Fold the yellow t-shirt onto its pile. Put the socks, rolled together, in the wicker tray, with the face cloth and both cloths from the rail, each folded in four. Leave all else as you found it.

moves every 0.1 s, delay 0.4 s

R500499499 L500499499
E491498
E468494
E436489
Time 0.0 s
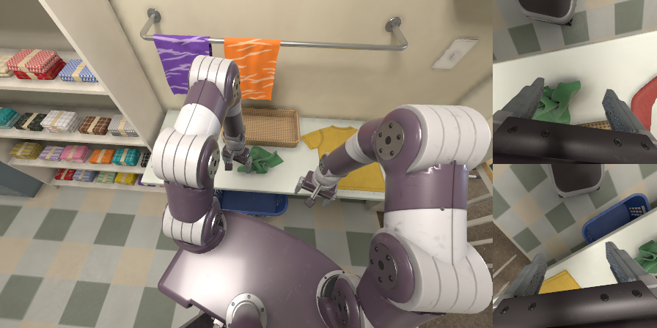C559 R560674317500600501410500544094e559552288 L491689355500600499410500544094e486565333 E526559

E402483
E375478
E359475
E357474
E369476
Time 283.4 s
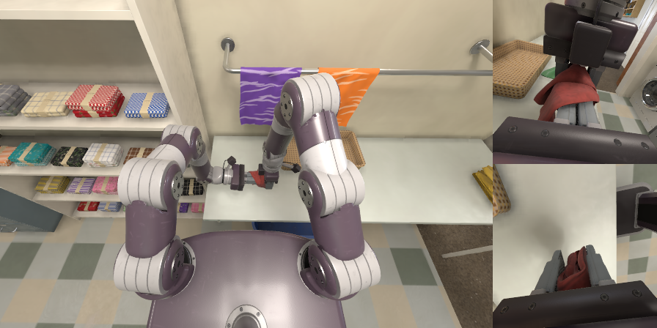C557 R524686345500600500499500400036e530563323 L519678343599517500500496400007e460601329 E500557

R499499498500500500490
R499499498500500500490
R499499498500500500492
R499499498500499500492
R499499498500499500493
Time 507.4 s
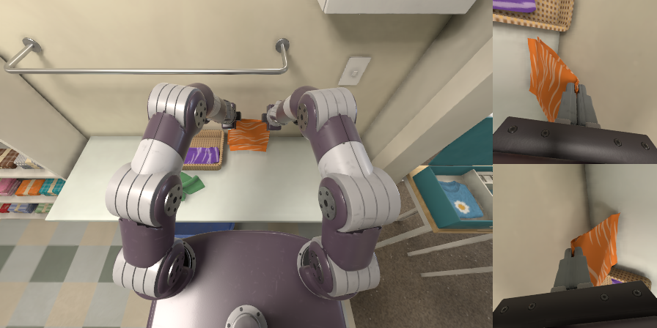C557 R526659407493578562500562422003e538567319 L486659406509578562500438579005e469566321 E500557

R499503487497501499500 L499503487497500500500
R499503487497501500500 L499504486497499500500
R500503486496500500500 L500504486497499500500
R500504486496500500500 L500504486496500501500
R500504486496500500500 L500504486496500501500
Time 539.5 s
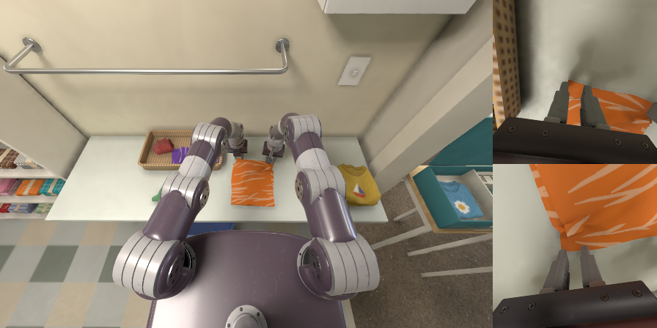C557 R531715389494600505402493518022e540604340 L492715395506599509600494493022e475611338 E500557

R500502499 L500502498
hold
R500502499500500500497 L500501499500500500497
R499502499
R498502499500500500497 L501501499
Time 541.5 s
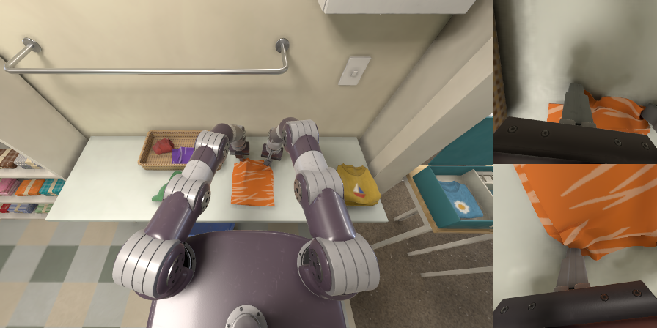C557 R530719389493600505402492521000e539609341 L494719395507599508600493493000e476618338 E500557

R499497498 L500496499
R499494498 L500493499
R500491498 L500491498
R500487497 L500487496
R500485495 L500484495
R499488497 L500488496
hold
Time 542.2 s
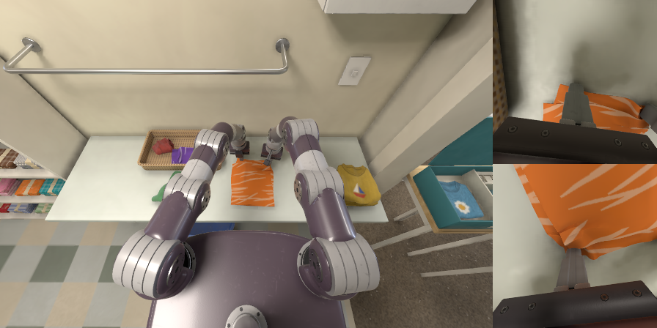C557 R529717389493600505402492521000e539607340 L495717395507599508600493493000e476616337 E500557

hold
hold
hold
R502497502500500499508 L499499499500493500506
R504494505500500498514 L498499498499486500507
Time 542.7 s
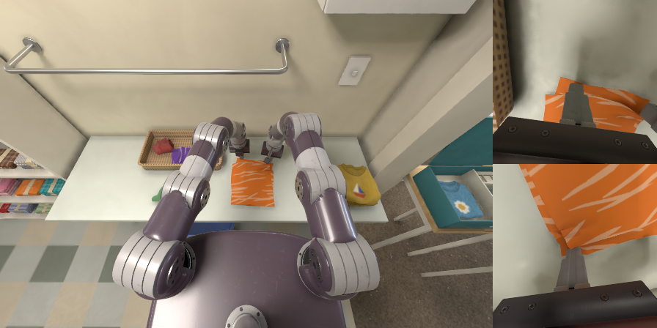C557 R529713388493600505402492521000e539602340 L495713394507599509600493493000e476610338 E500557

R504494505499500498500 L497499498499483500500
R503496503499500498505 L497499498499483500504
R502498501499500498500 L497499498499483500500
R500499500499500498504 L497499498499483500503
R500500498499501498500 L498499498499483500500
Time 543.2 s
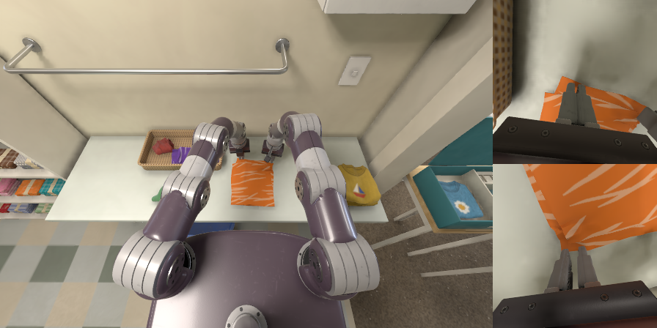C557 R530712390495600505402494521014e539602340 L494713394506599508600493506004e477610338 E500557

R500501498500501498505 L498499498498483499503
R500502497500501498500 L497499497498483499500
R500503497 L497499497499483500500
R500501497 L497499498499483500500
L498499498499483500504
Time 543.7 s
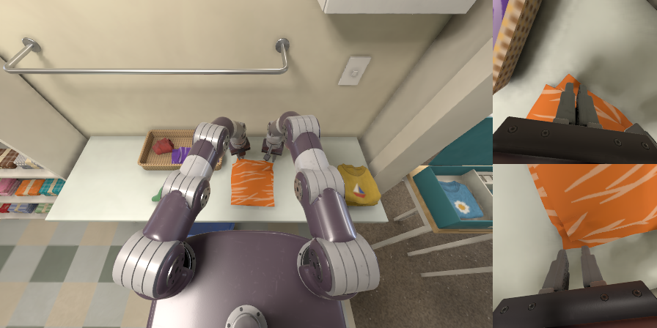C557 R531711390498600502402498521028e538604340 L493713393504600508593494537011e477609338 E500557

L498499498499483500500
R500499499 L498499498499484500500
L497499498498484499500
L497499498498483499505
L498499498499483500500
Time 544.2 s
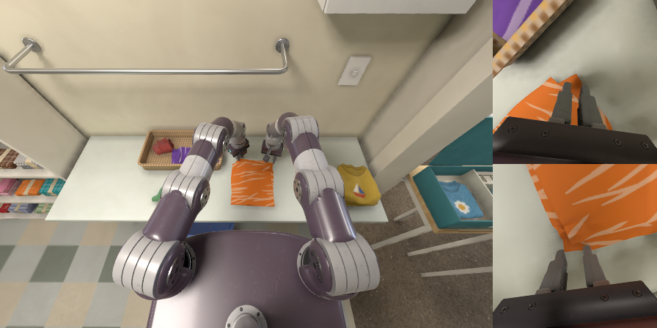C557 R531713390500600502402499522028e538604340 L492713393502600506576494565015e476610338 E500557

L498499498499483500500
L498499497499483500500
L497499497499483500504
L498499498499483500500
L498499498499485499500
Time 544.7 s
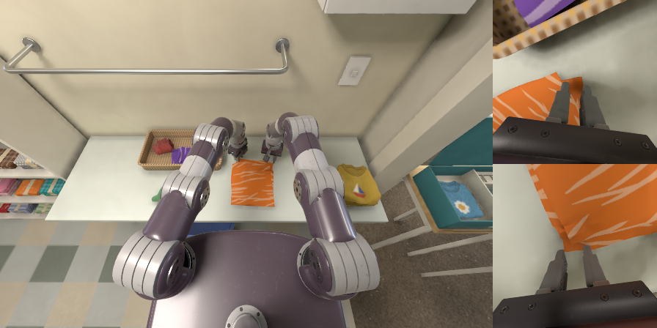C557 R531713390500600502402499522028e538604340 L491713392501600504552496585020e476611338 E500557

L498499498499491499500
L499498498499496500500
hold
L500499499
hold
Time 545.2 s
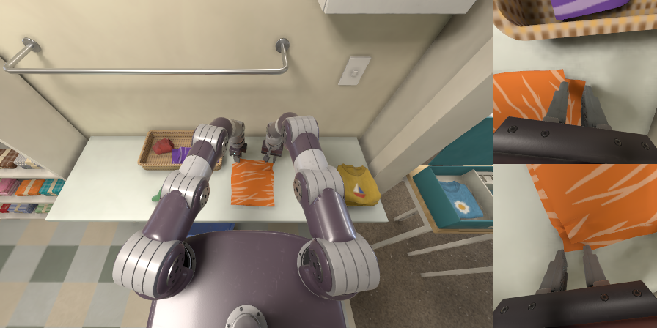C557 R531713390500600502402499522028e538604340 L490713392500600502525498597024e476611338 E500557

hold
R495495487499499500500 L499498498501508500500
R490492476499497500500 L498497497500516500500
R487490470499496500500 L497496495500519500500
R487491470499496500500 L496497495500519500503
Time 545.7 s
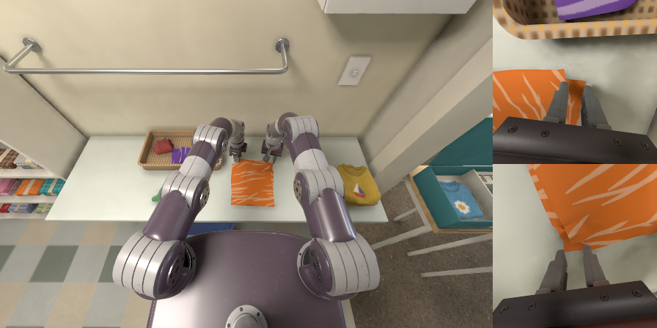C557 R531713390500600502402499522028e538604340 L490713392500600501523499597024e476612338 E500557

R488493470499497500500 L496497496500519501500
R488495470499497500503 L497497497500519501500
R488496470499496500500 L497497496500519500500
R488497470499496500500 L497497496500519500500
R488499470499497500500 L497497496500519500500
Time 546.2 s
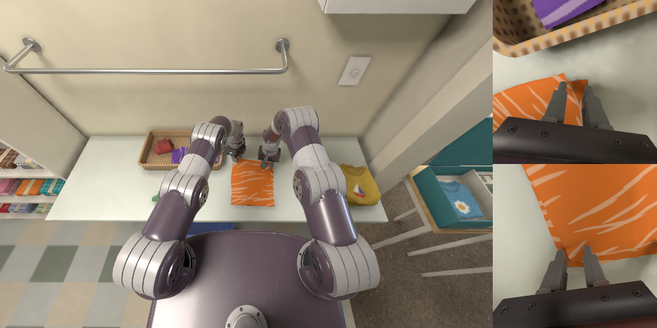C557 R526709378500600501401500517028e534595338 L489712391501600502550498586027e475609338 E500557

R488500470499497500500 L497497496500519501500
R488501470499496500500 L497497496500519501500
R488502470500496500500 L498496497500519500500
R488503470500497500500 L497496497500519500500
R488503469499497500500 L497497496500519500503
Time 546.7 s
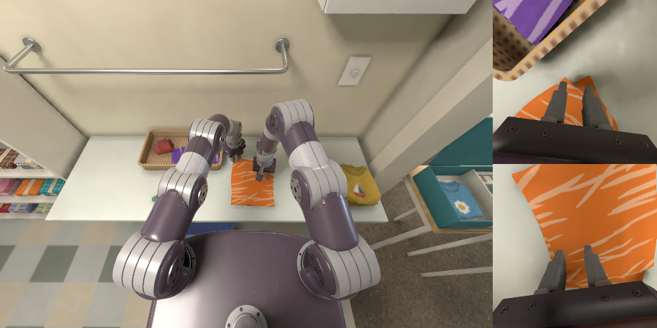C557 R520708362500600500401500511031e528587334 L487711389501600501577499563027e474606339 E500557

R488504469499497500500 L497497496499519501500
R489506469500497501500 L497497497500518501500
R489508469500497501500 L498497496500519500500
R490508471500497500500 L498497496500518500500
R493504481 L498498497500511500500
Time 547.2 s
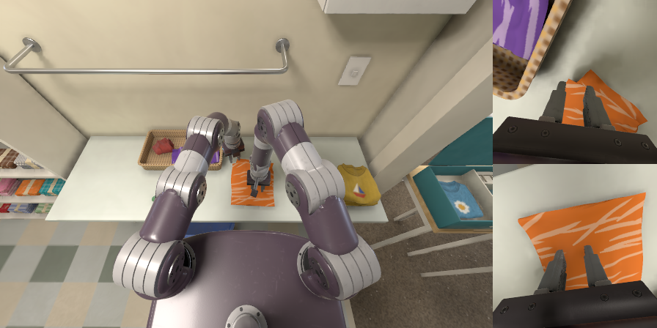C557 R513710347500600500400500504031e520584330 L486710388500600501595499532030e474604339 E500557

R497501493500499500500
Re499500504
R501499501e499500504 Le500503500
Re499500504
hold
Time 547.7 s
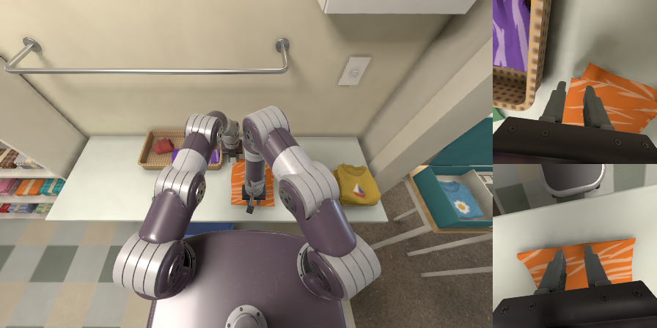C557 R509713334500600500400500500031e512586327 L485709387500600500600500505030e473602339 E500557

hold
R500505499
R500510499
R500511499
R500509499
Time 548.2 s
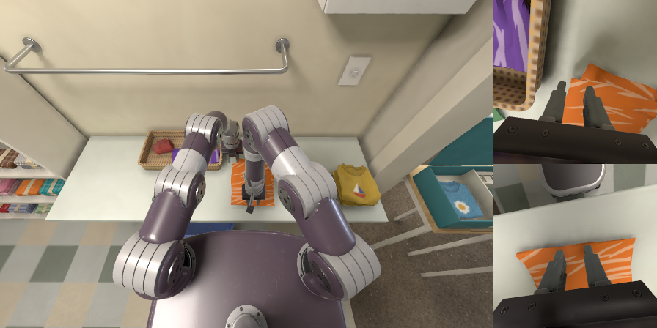C557 R509713334500600500400500500031e512586327 L484709387500600500600500506030e473602339 E500557

R500507499
R501504499500500500497
R501502499
hold
R500501499
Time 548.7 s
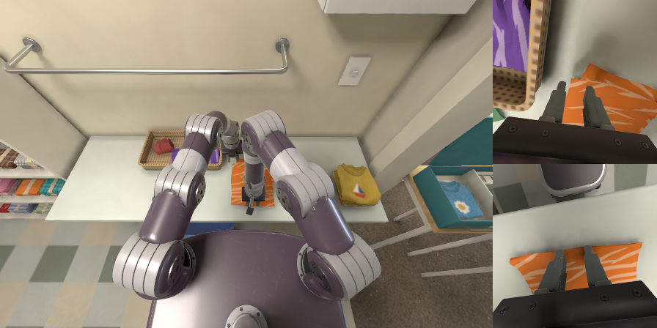C557 R509718334500600500400500500031e511590328 L484709387500600500600500506030e473602338 E500557

R500501499500500500494
hold
hold
R501501499500500500494
hold
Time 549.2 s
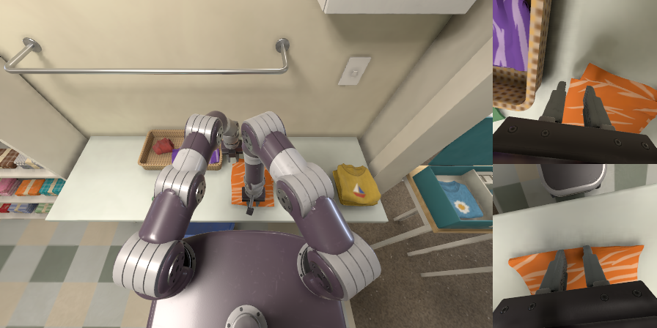C557 R509719334500600500400500500023e511592329 L484709387500600500600500506030e473602339 E500557

hold
hold
R501501499500500500494
hold
hold
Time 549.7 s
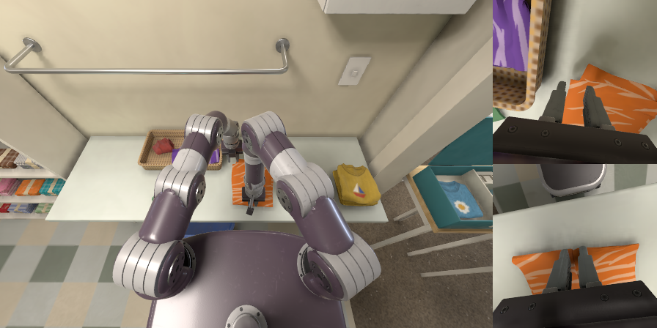C557 R509719334500600500400500500017e512592329 L484709387500600500600500506030e473602339 E500557

hold
R500501498500500500497
R500501498500500500504
hold
R501502499
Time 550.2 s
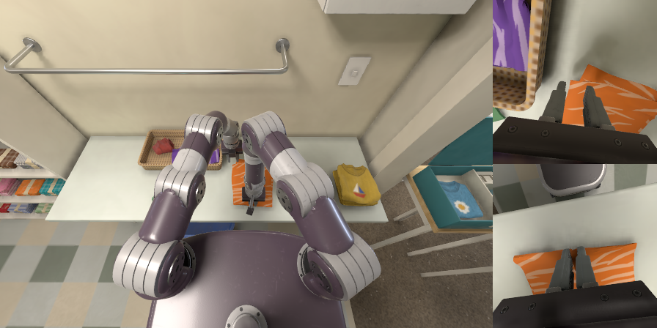C557 R509719335500600500400500500011e512591329 L485709387500600500600500506030e473602339 E500557

hold
hold
R501502499500500499504
hold
R500502498500500500504
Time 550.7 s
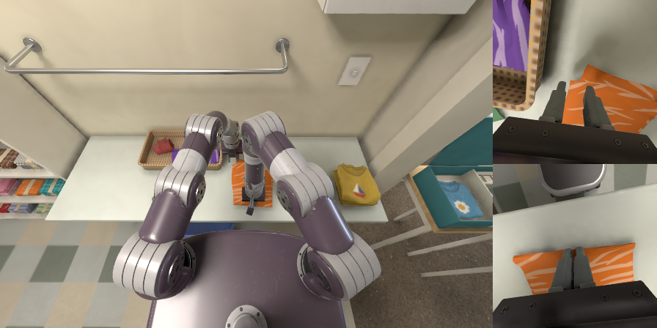C557 R509719335500600500400500500007e512591329 L484709387500600500600500506030e473602339 E500557

hold
R501501498
R501500498
R501498497
R500496495499500500504
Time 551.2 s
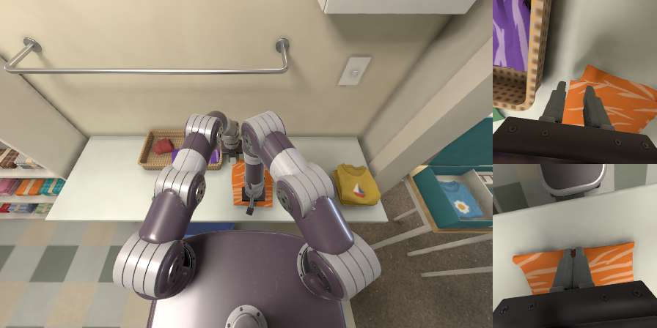C557 R509719335500600501400500500006e511591329 L484709387500600500600500506030e473602339 E500557

R500494494
R501493493500500500504
R501493493
R500494494
R500496497
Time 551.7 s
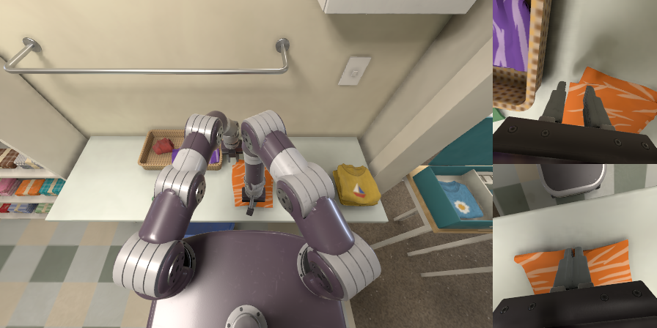C557 R509717333500600500400500500004e511590328 L484709387500600500600500506030e473602339 E500557

hold
hold
hold
R501500499502500502500 L503499499
R501500498503500504500 L506499498
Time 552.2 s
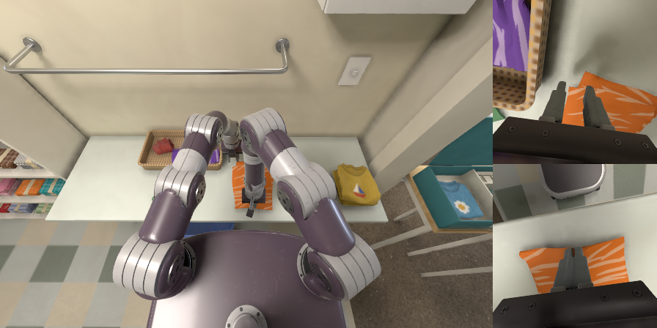C557 R509715331500600500400500500004e511587327 L484709387500600500600500506030e473602339 E500557

R500500499502500506500 L509500498
R500500500501500507500 L510501498
R501500499500500507500 L511501499
R500500499499500506500 L513501499
R500500499499499506500 L515501498
R501500499499499506500 L516502497
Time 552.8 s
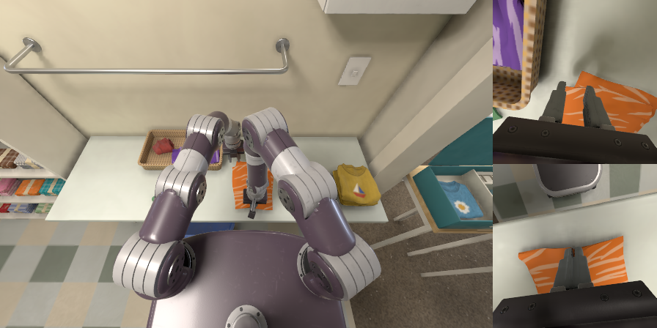C557 R509715331495600503400495500004e512588328 L487709387500600500600500506030e475602338 E500557

R501500499499500506500 L518502498
R500500498499500505500 L520503498
R500500498500500505500 L521504498
R500499499500500505500 L523504497
R500499499499500504500 L524504497
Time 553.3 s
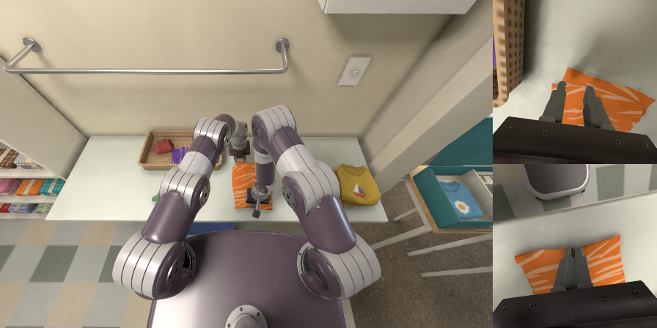C557 R509715331483599501401483499004e518589331 L494710386500600500600500506030e479605337 E500557

L524503498
L515502498
hold
L500499499
hold
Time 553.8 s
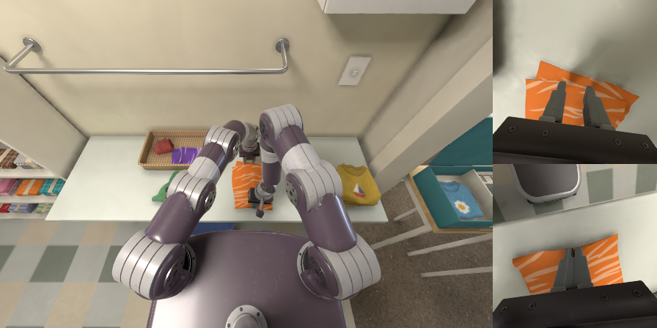C557 R509715331475597500403475500004e522590333 L505713386500600500600500506030e485612335 E500557

L500500499
L499504499
L498509500
L498511499
L500509499
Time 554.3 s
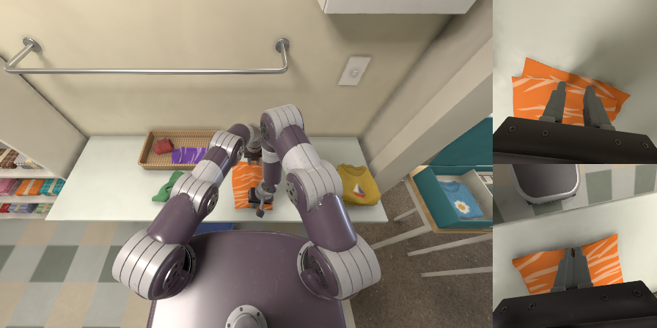C557 R509715331475597500403475500004e523590333 L509713386500600500600500506030e487614334 E500557

L500506499
L500504499
hold
L500501499
hold
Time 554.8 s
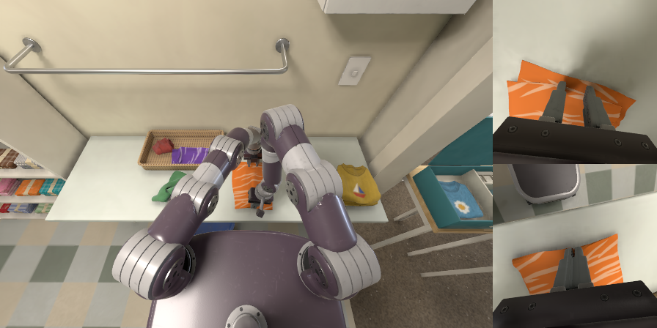C557 R509715331475597500403475500004e522590333 L509718386500600500600500506030e487619334 E500557

hold
L499501499500500500494
hold
hold
hold
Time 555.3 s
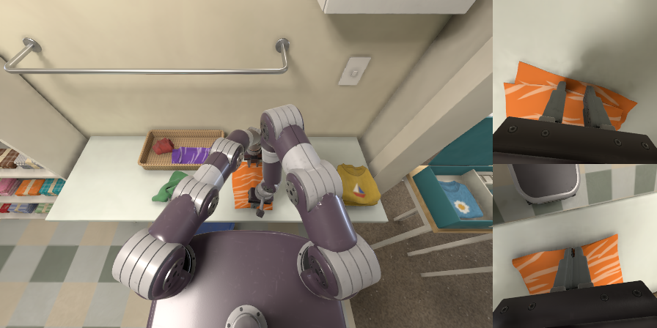C557 R509715331475597500403475500004e522590334 L509719386500600500600500506030e487621334 E500557

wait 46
L500500498500500500494
hold
hold
hold
hold
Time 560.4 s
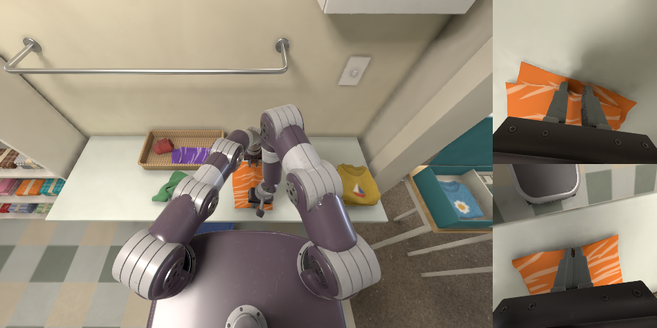C557 R509715331475597500403475500004e522590334 L509719386500600500600500506024e486622334 E500557

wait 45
L499501499500500500494
hold
L499500498500500500497
L499501498500500500494
hold
L499501498500500500505
L500501498500500500497
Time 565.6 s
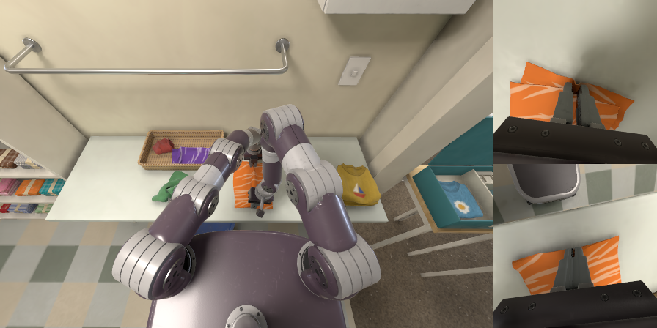C557 R509715331475597500403475500004e522590334 L509719386500600500600500506013e486622334 E500557

hold
hold
hold
hold
hold
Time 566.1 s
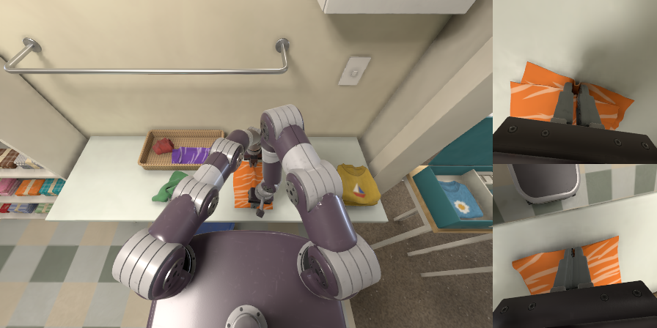C557 R509715331475597500403475500004e522590334 L509719386500600500600500506006e486622334 E500557

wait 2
L499500499
L499499499
L499498498
L500495498
L500492499
L500491499500500500504
L499490499
L499490499
L499491499
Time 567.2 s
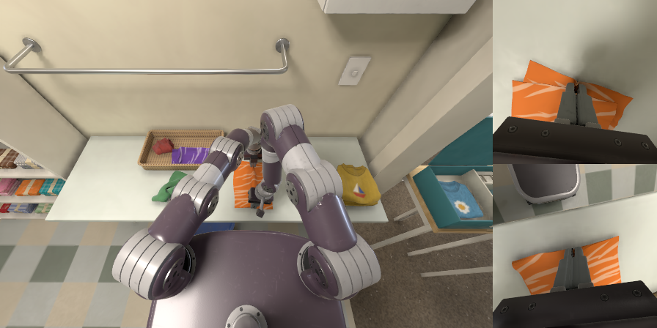C557 R509715331475597500403475500004e522590333 L509718386500600500600500506006e487620334 E500557

L500494499
hold
hold
hold
R500492499501499499500 L499493498500499500500
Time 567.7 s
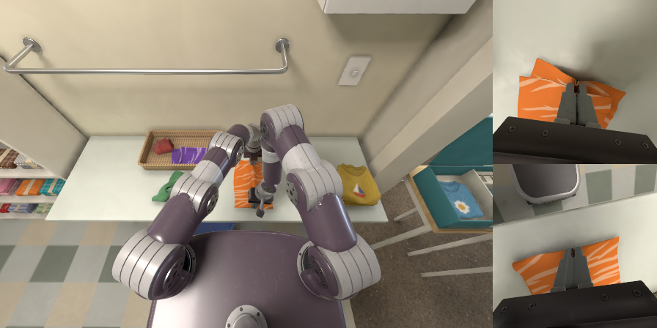C557 R509715331475597500403475500004e522590333 L509714386500600500600500506006e487615334 E500557

R501485499502498498500 L498486498500497500500
R502482498503497498500 L497483499500497500500
R503482498502497498500 L496483498500497500500
R503482499502497498500 L495483499500497500500
R504482499502496497500 L495482499500496500500
R506482499503494497500 L494482499500494500500
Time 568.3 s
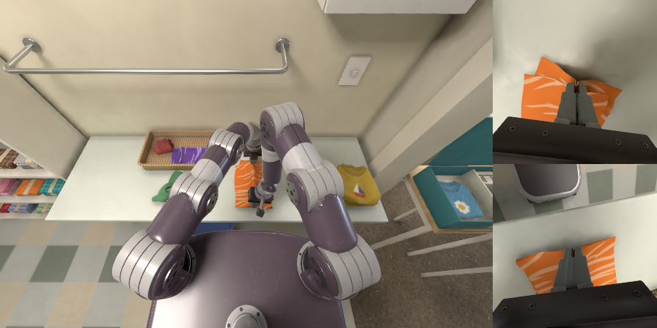C557 R509712331476597501403476498004e522587332 L509711386500600500600500507006e487612334 E500557

R507481499504491496500 L492481498500491500500
R509480500505490495500 L490480497500490500500
R509480500506490495500 L489479497501490500500
R510481500506490495500 L487480497501489500500
R511483501505489495500 L486481496500489500500
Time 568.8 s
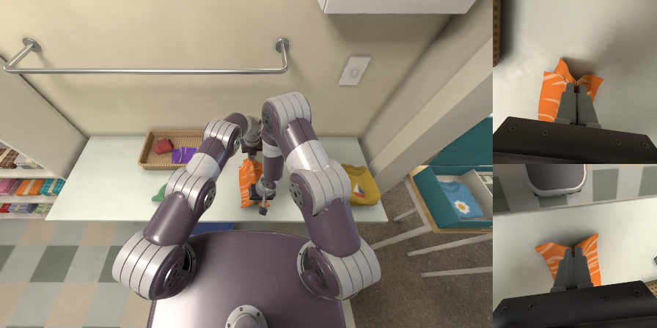C557 R511703331480598504402480490004e523577328 L506702386500600500599500515006e485602334 E500557

R512484503505487495500 L486483495500487499500
R512485504505484495500 L485484495501485499500
R513486505505483494500e508487496 L484485494501484499500e494488498
R514486508505484494500e503493498 L483486492501483499500e490481496
R513488509505484494500e509490496 L482487491501483499500
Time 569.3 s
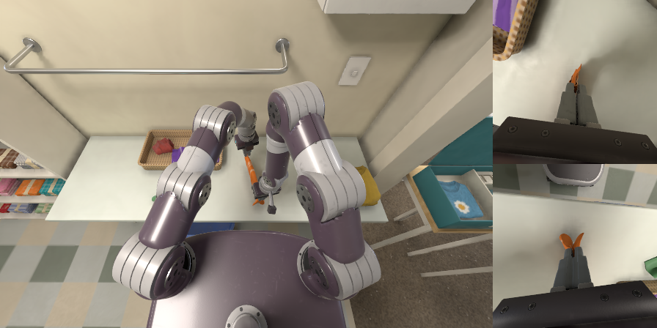C557 R516693332487599511405491470004e525566322 L500692385501600502594499534006e482590334 E500557

R512488511504483495500 L483488491501484499500
R512491510503483495500 L484491489501483499500
R511491512502482495500 L485491489502483499500
R511492513501482496500 L485492488502483499500
R510493515500482496500 L485493487501483499500
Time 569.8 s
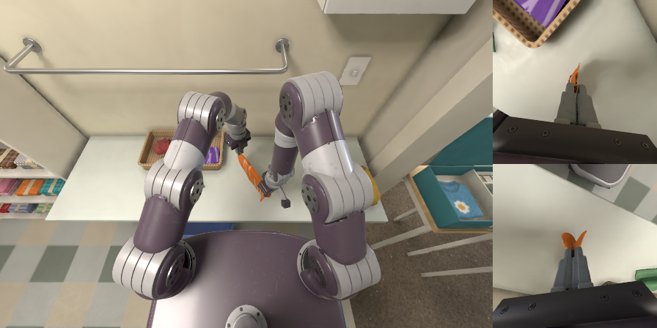C557 R523686336493598517418504443004e530560319 L492685382502600505580495560006e476578331 E500557

R508494516500483496500 L486494486501483498500
R505495516501483496500 L487495486501483498500
R503496515501483496500 L489497486501484498500
R502497516501484496500 L490497487501484498500
R501497517500485497500 L490498487501485498500
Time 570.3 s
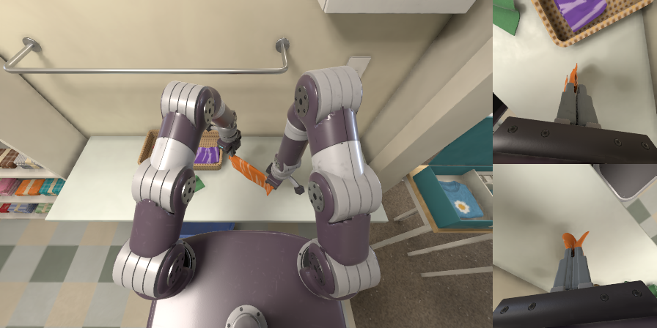C557 R529681343495598517441511420003e535556318 L484680376502600509557492582006e472569328 E500557

R500497517500485497500 L491498487501485498500
R500498517500484498500 L492498487501485498500
R500499517500484498500 L493498486501485498500
R500498517500484498500 L494499486501485498500
R500498516500485497500 L494499487501486498500
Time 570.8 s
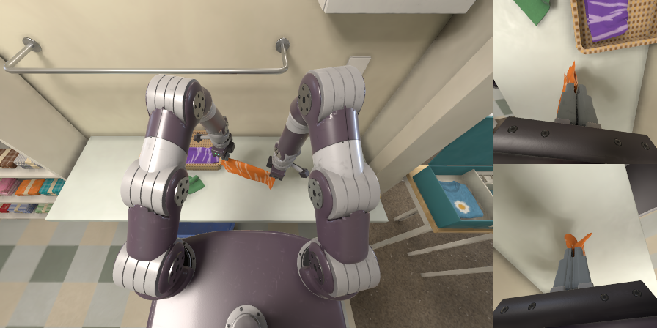C557 R531680352497599517469515406003e537557320 L478679369503599512530488595006e468564324 E500557

R500499510501491498500 L496500491501492499500
L499499496500497500500
L500499499500500500504
L500499499500500500500
R500499499500499500500 L500499499
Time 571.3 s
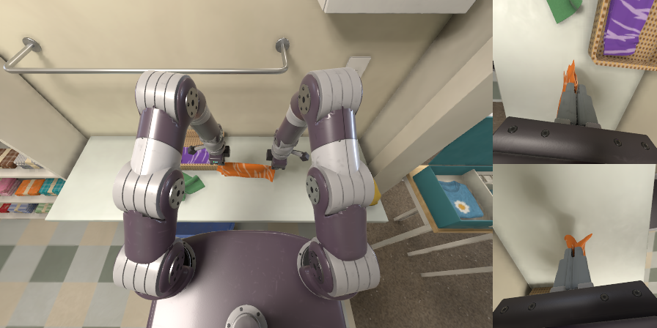C557 R531679361497599515497515401003e538559322 L474679363503599515502485599006e466560321 E500557

hold
hold
hold
B500501500
B500508500
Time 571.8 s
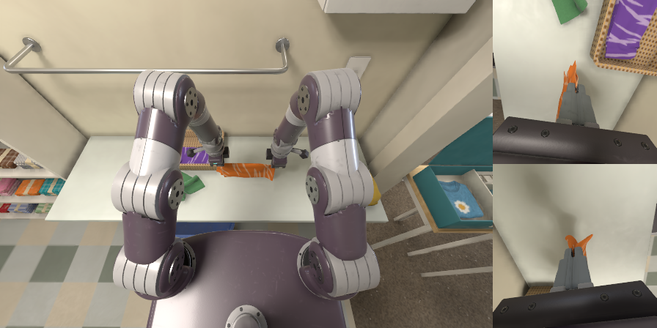C557 R531680362497599515500515401003e538560322 L474679362503599515499485599003e466560321 E500557

B501520500
B501533500
B501543501
B501553501
B502560501
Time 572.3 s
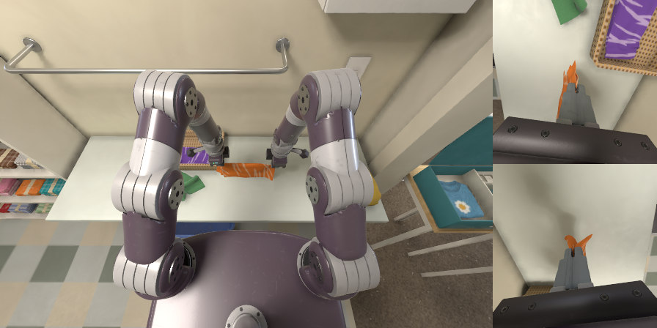C557 R530680362497599515500515401003e536560322 L473679362503599515499485599003e465560321 E500557

B502564500
B502565501
B502565501
B502562501
B502556500
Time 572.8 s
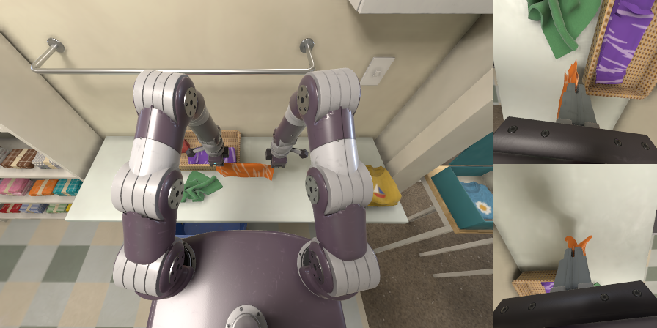C557 R530679362497599515500515401003e537560323 L474679362503599515499485599003e466560321 E500557

B501547500
B501537501
B501525501
B500513500
hold
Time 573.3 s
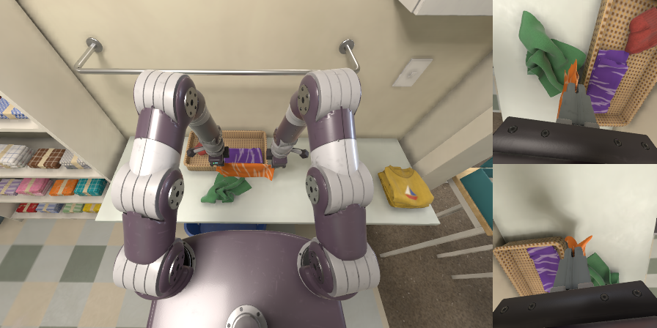C557 R531679362498599515500515401003e539560322 L475679362503599515499485599003e468560321 E500557

hold
hold
hold
hold
hold
